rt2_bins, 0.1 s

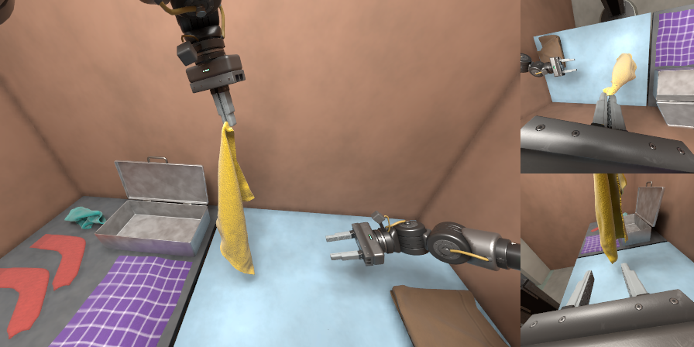R 499 -173 1138, -3 95 -32, 100 4 2, 50. L 555 123 1496, -8 -23 -97, 31 92 -25, 3. Base. Head 6 34. Camera 138 9 1641, 82 8 -57, 10 -100 0

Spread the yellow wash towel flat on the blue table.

0 131 128 126 134 129 127 140 127 125 127 128 128 118 242 128 128 128 128 128
